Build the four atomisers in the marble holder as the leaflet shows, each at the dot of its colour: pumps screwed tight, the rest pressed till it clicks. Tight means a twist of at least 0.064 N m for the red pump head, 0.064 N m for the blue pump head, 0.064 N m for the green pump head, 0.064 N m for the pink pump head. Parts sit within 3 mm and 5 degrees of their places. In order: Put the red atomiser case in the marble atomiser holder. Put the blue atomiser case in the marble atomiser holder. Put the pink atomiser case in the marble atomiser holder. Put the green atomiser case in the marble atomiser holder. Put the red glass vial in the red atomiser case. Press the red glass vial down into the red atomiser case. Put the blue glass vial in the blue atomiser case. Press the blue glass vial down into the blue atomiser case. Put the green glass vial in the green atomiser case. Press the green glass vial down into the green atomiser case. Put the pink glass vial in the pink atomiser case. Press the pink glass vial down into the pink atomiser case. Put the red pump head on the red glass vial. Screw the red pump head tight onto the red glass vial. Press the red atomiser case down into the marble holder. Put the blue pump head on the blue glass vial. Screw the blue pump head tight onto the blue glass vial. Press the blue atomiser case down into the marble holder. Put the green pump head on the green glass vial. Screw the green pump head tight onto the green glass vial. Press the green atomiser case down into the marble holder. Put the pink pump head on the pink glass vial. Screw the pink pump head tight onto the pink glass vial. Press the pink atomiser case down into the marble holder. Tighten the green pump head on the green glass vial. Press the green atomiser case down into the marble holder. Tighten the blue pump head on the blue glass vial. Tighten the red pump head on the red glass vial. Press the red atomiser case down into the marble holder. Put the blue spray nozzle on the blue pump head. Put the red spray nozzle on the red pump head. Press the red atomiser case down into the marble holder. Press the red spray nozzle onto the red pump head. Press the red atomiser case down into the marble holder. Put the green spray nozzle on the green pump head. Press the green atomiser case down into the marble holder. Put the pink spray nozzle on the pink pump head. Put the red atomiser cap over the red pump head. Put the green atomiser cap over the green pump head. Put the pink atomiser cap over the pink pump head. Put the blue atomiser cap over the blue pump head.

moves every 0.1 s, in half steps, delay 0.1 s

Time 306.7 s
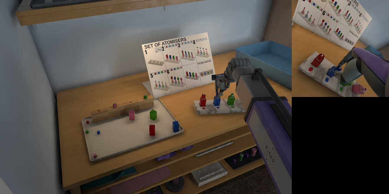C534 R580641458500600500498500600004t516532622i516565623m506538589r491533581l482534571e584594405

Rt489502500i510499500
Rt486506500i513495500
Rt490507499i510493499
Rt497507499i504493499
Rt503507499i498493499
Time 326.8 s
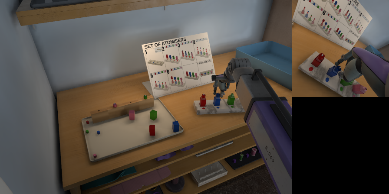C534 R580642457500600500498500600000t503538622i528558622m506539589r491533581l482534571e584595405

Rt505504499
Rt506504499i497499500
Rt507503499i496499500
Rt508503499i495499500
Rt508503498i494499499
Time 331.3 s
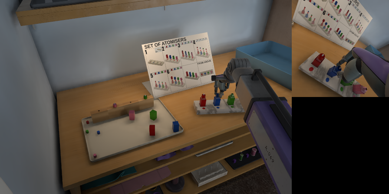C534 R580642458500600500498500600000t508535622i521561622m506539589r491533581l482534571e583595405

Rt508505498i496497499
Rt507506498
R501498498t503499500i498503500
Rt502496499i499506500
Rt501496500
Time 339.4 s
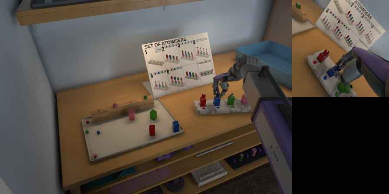C534 R580642458500600499464501593014t515533622i524563622m506560623r491532578l482532571e591594409

Rt501507498i499498500m499494498r500499498l501500499
Rt501511496i499495499m499491497r500499496l501499496
Rl502499496
Rt501511496i500496499m500492497r500499496l502499496
Rt501514494i499495499m500491496r500499496l502500496
Rt502517493i499494498m499490495r500499496l501499496
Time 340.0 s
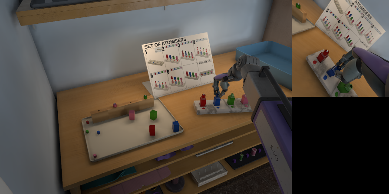C534 R581642458500600499464501593010t515535622i523562622m506558623r492531574l483531566e592594408

Rt502518492i499493498m499489495r500499496l501499496
Rt502521491i499491498m499488494r500499496l501499496
R498498499500502500500t503523489i499490497m500488494r500499496
R500498500500508500500t502523489i498488496m500488494r500499496l500500498
R501500498500516500500t502522490r500499496l500501498
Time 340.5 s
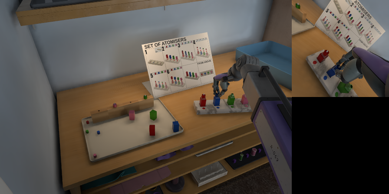C534 R580641458500600499465501594007t516537621i524562622m506556622r492529569l484530560e591594408

R501500498502524501500i497487496r500500496
R500498500502530501500
R500500500500536500500
R498500499500540500500m498489495r500500497
R499500498500542500500
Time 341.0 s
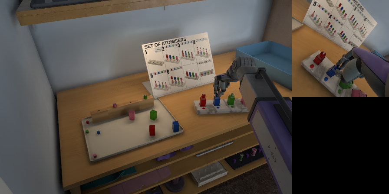C534 R581641458499600500488500599008t515537621i524562622m507556622r492529566l483531557e587594406

R499500498501542498500
R500498500501542498500
R500498500500538500500t505521490i497486496m501493496
R500498500500530500500i497480494m501499500
R500500500500520500500t506515494i497481495m501504503l501500500
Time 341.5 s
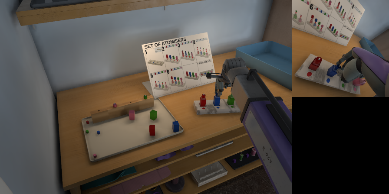C534 R580641458499600500521500598000t512541619i524565623m505548618r492529565l483531557e579594405

Rt507516493i497480494m500503503
Rt507517492
Rt507518491i496483495
Rt507515493i496486496m501505502
Rt506511495i497489497m500504502
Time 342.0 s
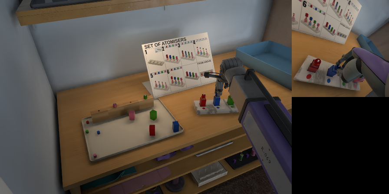C534 R580641458500600500527500596000t512541620i526564623m505548619r492529564l483531556e577594405

Rt502504499i499495499m500501501r500500499l500500501
R500500500500502500500t500499500i500499500m500499500r500500501l500500501
Ri500499500m500501500r499500500l501500500
Rt500499500i500500499r500500499l501500500
Rt500499500i500501500m500503501r500500499
Rt500498500i500503500m500505501
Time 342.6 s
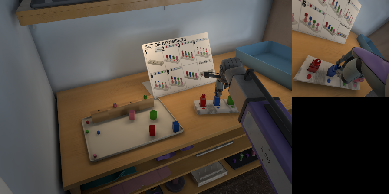C534 R580642458500600500528500596004t512538620i526566623m505548619r492528565l484531556e577594405

Rt501493500i500509500m500513502r500500503l500500502
Rt502490501i499510499m500522503r499501506l499500505
Rt502490501i498506499m501526504l499501510
Rt502494501i498500499m501513502l499501507
Rt501497501i499497499m501502501r500502505
Ri500496500m500496501r500502505l500500505
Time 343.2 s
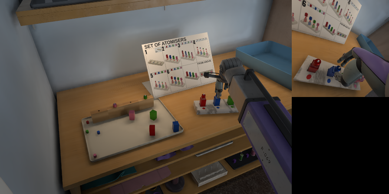C534 R580642458500600500528500596031t514528621i524575623m506573622r492529571l482531564e577595405

Rr500501503
Ri500497500r499501504l500501505
hold
hold
R501498498500492500500
R501498498500482500500
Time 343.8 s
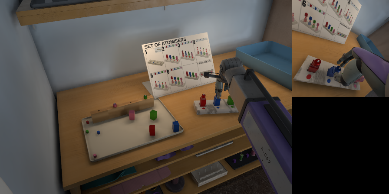C534 R580642458500600500528500596028t514526622i524570623m506569623r491532578l482532570e577595405

R501498498500472500500i500499500
R501498498500466500500
R501498498500462500500
R501496498500462500500
R501498498500462500500
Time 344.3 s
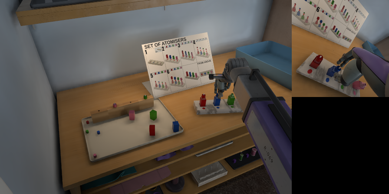C534 R580642458500600500509500600028t514526622i524569623m506569623r491532578l482532570e582594405

R502498499500462500500
R500498500500462500500
R500498500500464500500
R501498498500470500500
R501498498499476502500
